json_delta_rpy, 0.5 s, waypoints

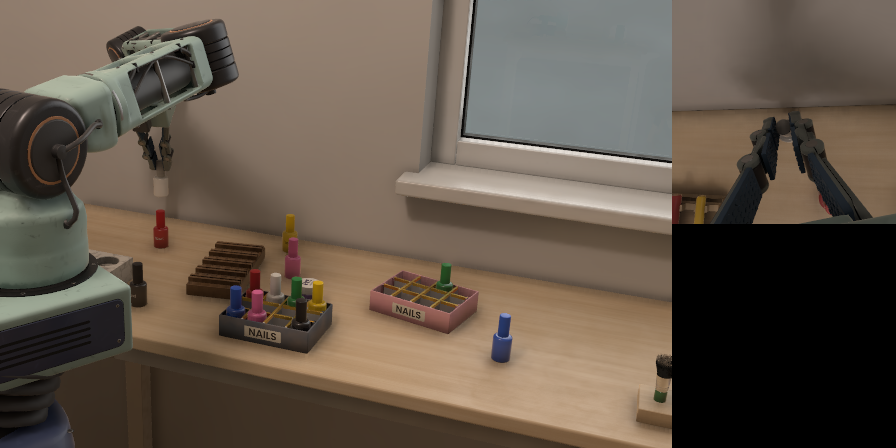R 548 590 144, 39 36 -85, 67 -74 -1, 15. Camera -329 -894 637, 64 69 -34, 75 -66 4

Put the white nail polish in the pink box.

{"arm": {"position": {"x": 34.5, "y": -108.3, "z": 31.8}, "rotation": {"roll": -0.2, "pitch": 0.1, "yaw": -5.7}, "grip": 0.00}}
